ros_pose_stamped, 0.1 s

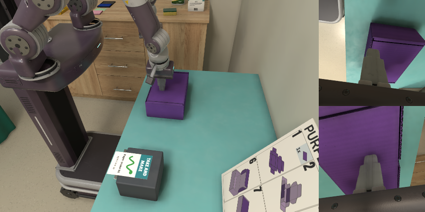R 437 -32 91, 0 26 -97, -100 1 0, 0. L 377 115 152, 13 -27 -95, 99 1 13, 0. Base. Camera 572 -717 599, -16 73 -66, 98 18 -4
right_pose: {position: {x: 0.4370, y: -0.0325, z: 0.0913}, orientation: {x: -0.698, y: 0.704, z: 0.092, w: 0.090}}
right_gripper: {position: 0.0000}
left_pose: {position: {x: 0.3771, y: 0.1152, z: 0.1520}, orientation: {x: 0.703, y: 0.695, z: -0.048, w: 0.143}}
left_gripper: {position: 0.0000}
base: {forward: 0.0000, left: 0.0000, turn_left: 0.000}

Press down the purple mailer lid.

right_pose: {position: {x: 0.4374, y: -0.0318, z: 0.0875}, orientation: {x: -0.698, y: 0.704, z: 0.092, w: 0.090}}
left_pose: {position: {x: 0.3772, y: 0.1151, z: 0.1520}, orientation: {x: 0.703, y: 0.696, z: -0.048, w: 0.143}}
